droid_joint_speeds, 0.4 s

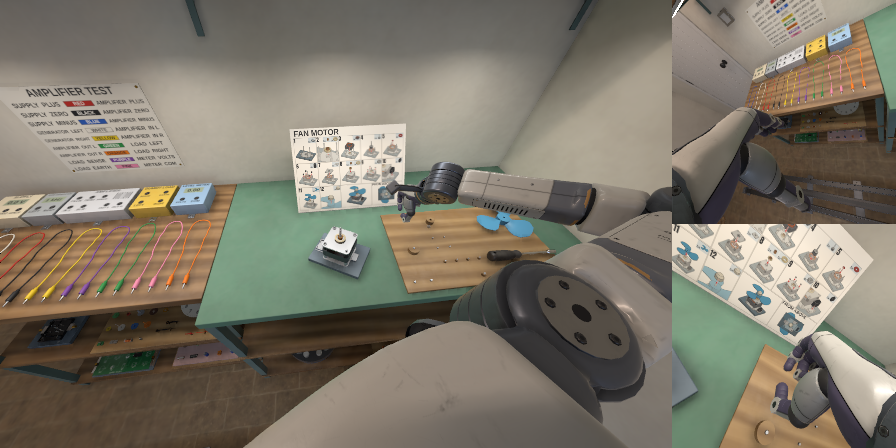R joints 97 106 -112 125 47 -58 67, 398 -504 124, 2 4 -100, 84 -55 0, 9, tips 17 30 106, 18 64 107, 6 44 74, -10 41 66, -22 39 60. L joints 92 96 -53 126 94 -90 31, 380 400 386, 0 0 -100, -100 0 0, 96, tips 15 12 123, 21 -106 124, 4 -106 125, -13 -107 122, -28 -104 102. Torso joints 700. Base. Camera 114 -47 611, 55 -40 -73, -59 -81 0

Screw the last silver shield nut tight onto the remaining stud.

[0.08, -0.25, -0.16, -0.11, -0.15, -0.76, 1.16, 0.91, 0.000, 0.000, 0.000, 0.000, 0.000, 0.000, 0.000, 0.000, 0.000, 0.000, 0.000, 0.000, 0.000, 0.000, 0.000, 0.00, 0.00, 0.00, 0.00, 0.00, 0.00, 0.00, 0.00, 0.000, 0.000, 0.000, 0.000, 0.000, 0.000, 0.000, 0.000, 0.000, 0.000, 0.000, 0.000, 0.000, 0.000, 0.000, 0.001, 0.000, 0.000, 0.000]
